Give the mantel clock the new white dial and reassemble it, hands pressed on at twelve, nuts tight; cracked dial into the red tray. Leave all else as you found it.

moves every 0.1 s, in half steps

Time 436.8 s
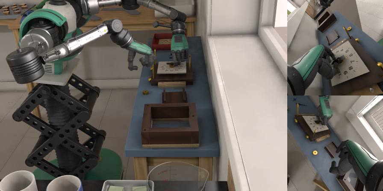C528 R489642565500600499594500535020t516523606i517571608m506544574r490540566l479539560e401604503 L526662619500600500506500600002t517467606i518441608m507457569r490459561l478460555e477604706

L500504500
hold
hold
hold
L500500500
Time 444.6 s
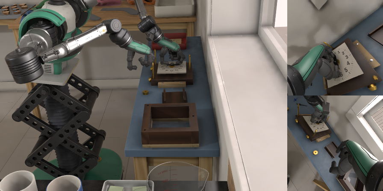C528 R488641565501600499594500535020t516523606i517571608m506544574r490540566l479539560e401604503 L522663621501600500400501508018t516476605i517430606m507457574r490460566l479461559e473577696

Li499498503
Lt501498501i500501501
Lt501495500i501504500m500500497r500500498l500500498
L498526501t501489498i501509498r500500497
L498510501t502480494i503518493m500500497l501500497
L501486504501502502500t504470488i505525487m500500497r500500497
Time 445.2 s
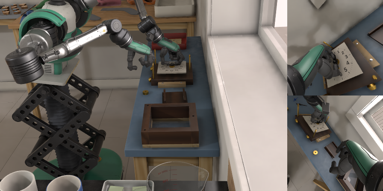C528 R489642565500600499594500535020t516523606i517571608m506544574r490540566l479539560e401604503 L521663621500600500400500508005t517468602i519438603m507457571r490460563l479461557e473577696

L503450513500510500500t504475489i504521489m500500497r500500497l501499497e482472528
L507430530499524498500t504481491i503515494m500500497e472466554
L512444558500548500500t500510504i498490508m500500499r500500499l500500499
L511478579501564502500i498490506m499500506r500500505l500501505
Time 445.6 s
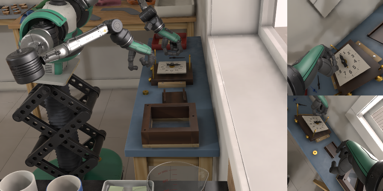C528 R489641565500600499594500535020t516523606i517571608m506544574r490540566l479539560e401604503 L523653627501600501403500526000t518458603i520447603m507457567r491460560l479460555e468572707

L514498585500570503500t499512504e468548618
L513500572498560501500e470550595
L508502540500534500500t500502501e483532551
L502500512e494510515
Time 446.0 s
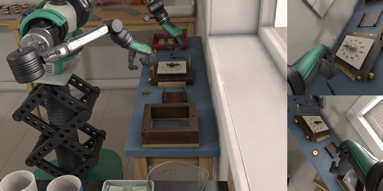C528 R489642565500600499594500535020t516523606i517571608m506544574r490540566l479539560e401604503 L525653641500600500421500561008t517469607i518436608m506457574r491460565l479461560e463580726

L499500498500502500500e500500500
hold
hold
hold
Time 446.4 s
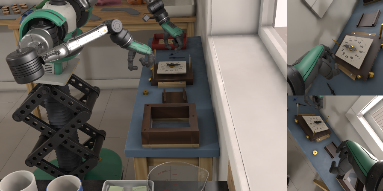C528 R489642565500600499594500535020t516523606i517571608m506544574r490540566l479539560e401604502 L525653641500600500421500562008t518469606i518436608m506457574r491460565l479461560e462580726

L501500504500502500500
L503498513500510500500
L507500536500530500500
Re499500498 L510502562500552500500e481566552
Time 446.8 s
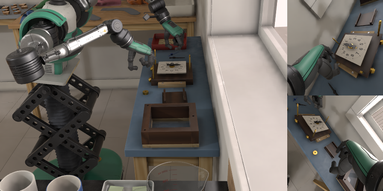C528 R489642565500600499594500535020t516523606i517571608m506544574r490540566l479539560e401604503 L526652644500600500428500569008t518469606i518436608m506457574r491460565l479461560e461583729

L513512581498564501500e481592555
L515524589498570501500
R500498500 L514538588500574500500
L514550585500576497500
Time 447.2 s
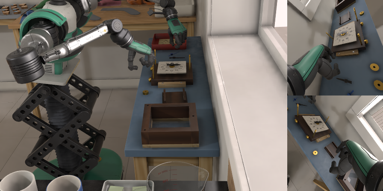C528 R489642565500600499594500535020t516523606i517571608m506544574r490540566l479539560e401604503 L529657662500600500468500595008t518470606i518436608m506457574r491460565l479461560e458599737

L510554575499568498500
L509548560500556500500
L505530537500536500500
L502512514
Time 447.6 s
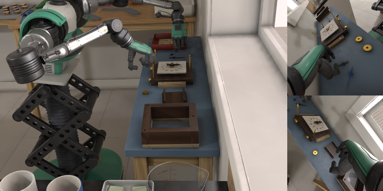C528 R489642565500600499594500535020t516523606i517571608m506544574r490540566l479539560e401604503 L531667675500600499508501600008t518470606i518436608m506457574r491460565l479461560e461607734

hold
hold
L504520499502506499500e511500488
L508542501502512499500
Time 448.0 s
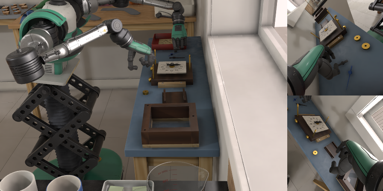C528 R489641565500600499594500535020t516523606i517571608m506544574r490540566l479539560e401604503 L531668675501600499511501599008t518470606i518436608m506457574r491460565l479461560e462607733

L508544501502510499500
L504534499500506500500
L502524499
L500520500
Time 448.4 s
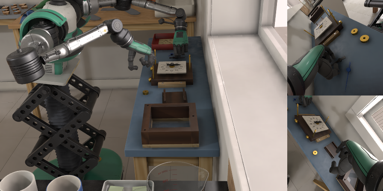C528 R489642565500600499594500535020t516523606i517571608m506544574r490540566l479539560e401604503 L532676675500600500516500599008t518470606i518436608m506457574r491460565l479461560e465610730

L500512500
hold
hold
Lt500495500i500504501
hold
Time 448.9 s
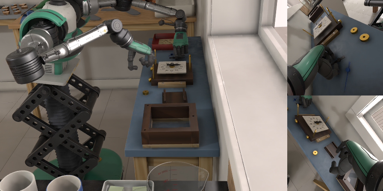C528 R489642565500600499594500535020t516523606i517571608m506544574r490540566l479539560e401604503 L532677675501600499516500599007t518469606i518437607m506457574r491460565l479461560e465611730

Li500505500
L500504503t500498500i501505500
Li501505500
Lt500499500
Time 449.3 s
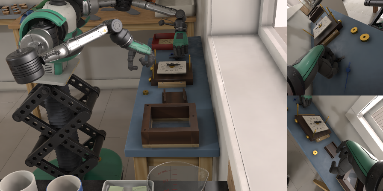C528 R489642565500600499594500535020t516523606i517571608m506544574r490540566l479539560e401604503 L532677675501600499516501599000t518464606i519443607m506457574r491460565l479461560e465611730

Lt500498500i500504501
Lt500497500i500504501
Lt500497500i500504500
Lt500500499i500501499
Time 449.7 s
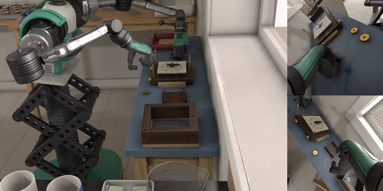C528 R489642565500600499594500535020t516523606i517571608m506544574r490540566l479539560e401604503 L532677675501600499516501599000t517463607i519445608m506457574r491460565l479461560e465611730

Lt500499498i500502498m500500498r499499498l500499498
Lm501500497r500500497l500500497
Lt500497498i500503499r500500497
Lt500497499m500500497r500500497l500500498
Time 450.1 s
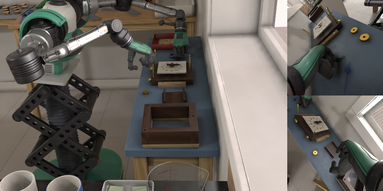C528 R489642565500600499594500535020t516523606i517571608m506544574r490540566l479539560e401604503 L532677675501600499516501599000t517464606i519446607m507457571r490460563l479461557e465611730

hold
hold
L500498503
L500492503
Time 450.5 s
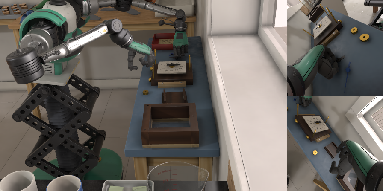C528 R489642565500600499594500535020t516523606i517571608m506544574r490540566l479539560e401604503 L532677675501600500516500599000t517464606i519446608m506457569r490460561l478461556e465611730

L498484501
L500480500
L500476500
L499472496
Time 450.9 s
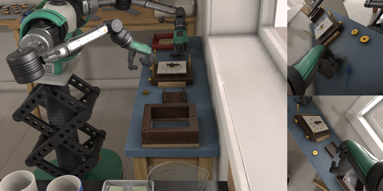C528 R489642565500600499594500535020t516523606i517571608m506544574r490540566l479539560e401604503 L532673675501600500516500599000t517464606i519446608m506457569r490460561l478461556e464609730

L497460474e503478497
L494448453500498500500e508472491
L493438435e510470487
L492436431500498500500
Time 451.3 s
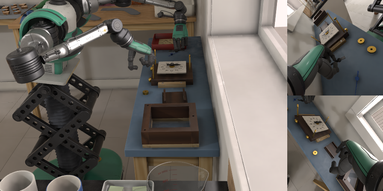C528 R489641565500600499594500535020t516523606i517571608m506544574r490540566l479539560e401604503 L531663667501600500515500599000t517464606i519446608m506457569r490460561l478461556e465604729

L491442427
L493448423500498500500
L490472417500496500500
L488492411500496500500e520488462
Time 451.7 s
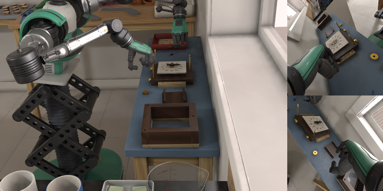C528 R489642565500600499594500535020t516523606i517571608m506544574r490540566l479539560e401604503 L529653651501600500513500599000t517464606i519446608m506457569r490460561l478461556e469601724

L488504408e522490455
R500500500 L490508407500496500500e521496454
L491512408e521504451
L491512411499496498500e520500449
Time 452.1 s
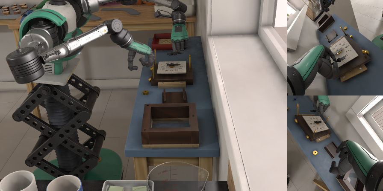C528 R489642565500600499594500535020t516523606i517571608m506544574r490540566l479539560e401604503 L527655631500600501511499599000t517464606i519446608m506457569r490460561l478461556e474600713

L492510418e517498449
L490506432499498498500
L494504461
hold
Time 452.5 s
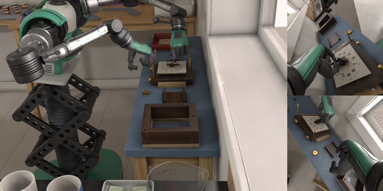C528 R489642565500600499594500535020t516523606i517571608m506544574r490540566l479539560e401604503 L525656617501600500509500600000t517464606i519446608m506457569r490460561l478461556e477599704

L500500500
hold
hold
hold
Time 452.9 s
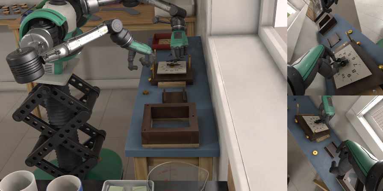C528 R489642565500600499594500535020t516523606i517571608m506544574r490540566l479539560e401604503 L525657617501600500509500600000t517464606i519446608m506457569r490460561l478461556e477600704

L502502509500492500500
L504506515500486500500
L503506513
L501506507
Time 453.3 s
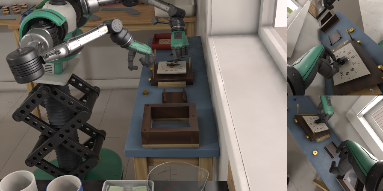C528 R489642565500600499594500535020t516523606i517571608m506544574r490540566l479539560e401604503 L526658619501600500503500600000t517464606i519446608m506457569r490460561l478461556e476599707

L500506503
L500506500
L500506500
L500506500
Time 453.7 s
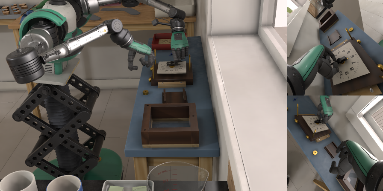C528 R489642565500600499594500535020t516523606i517571608m506544574r490540566l479539560e401604503 L526659619501600500503500600000t517464606i519446608m506457569r490460561l478461556e476600707

L500506500
L500506500
L500506500
L500504500
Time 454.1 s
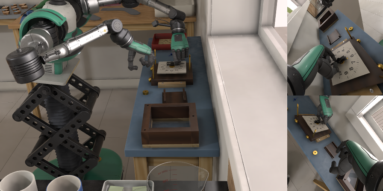C528 R489642565500600499594500535020t516523606i517571608m506544574r490540566l479539560e401604503 L526661619501600500503500600000t517464606i519446608m506457569r490460561l478461556e476601707

hold
hold
L500502500
hold
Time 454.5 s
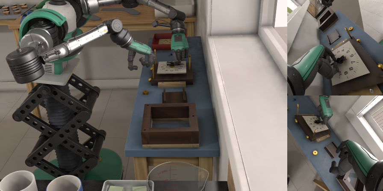C528 R489642565500600499594500535020t516523606i517571608m506544574r490540566l479539560e401604503 L526661619501600500503500600000t517464606i519446608m506457569r490460561l478461556e476601707

L500502500
hold
L501500502
hold
hold
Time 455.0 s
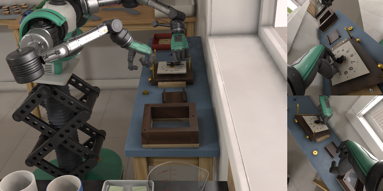C528 R489642565500600499594500535020t516523606i517571608m506544574r490540566l479539560e401604503 L526661619501600500503500600000t517464606i519446608m506457569r490460561l478461556e476601707

L498502501
hold
hold
L497500500
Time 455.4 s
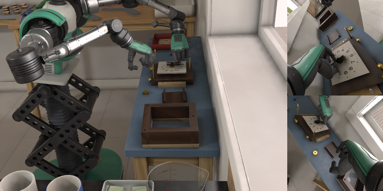C528 R489642565500600499594500535020t516523606i517571608m506544574r490540566l479539560e401604503 L526661619501600500503500600000t517464606i519446608m506457569r490460561l478461556e476601707

hold
L499500498
L500500497
hold
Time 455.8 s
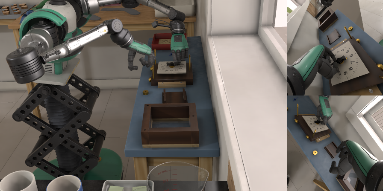C528 R489642565500600499594500535020t516523606i517571608m506544574r490540566l479539560e401604503 L526661619501600500503500600000t517464606i519446608m506457569r490460561l478461556e476601707

L502498499
hold
L503500500
hold
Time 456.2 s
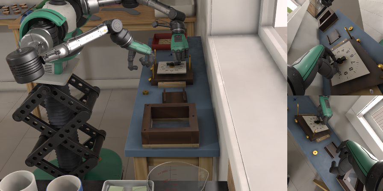C528 R489642565500600499594500535020t516523606i517571608m506544574r490540566l479539560e401604503 L526661619501600500503500600000t517464607i519446608m506457569r490460561l478461556e476601707

L501500502
hold
L498500501
hold
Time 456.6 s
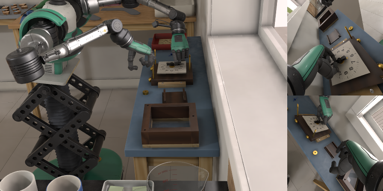C528 R489642565500600499594500535020t516523606i517571608m506544574r490540566l479539560e401604503 L526661619501600500503500600000t517464606i519446608m506457569r490460561l478461556e476601707

hold
hold
hold
L497498500
